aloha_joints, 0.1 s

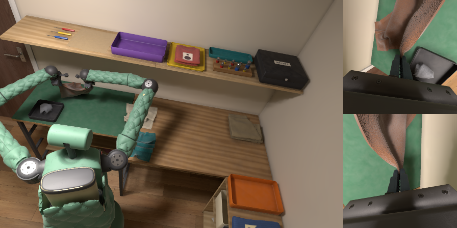R joints 124 33 -112 106 92 -76 -7, 804 -94 241, 39 -9 -91, 89 -21 40, 4. L joints 102 41 -86 100 84 -84 -43, 857 143 241, 39 -9 -91, -89 20 -40, 4. Torso joints 478. Base. Camera -694 -215 1547, 63 -27 -73, -24 -96 15
[1.786, 0.718, -1.495, 1.753, 1.458, -1.464, -0.749, 0.04, 2.169, 0.581, -1.962, 1.848, 1.610, -1.333, -0.128, 0.04, 0.478, 0.000, 0.000, 0.000]

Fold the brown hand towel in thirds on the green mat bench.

[1.821, 0.726, -1.492, 1.820, 1.433, -1.472, -0.665, 0.02, 2.210, 0.622, -1.955, 1.907, 1.581, -1.339, -0.131, 0.01, 0.477, 0.000, 0.000, 0.000]
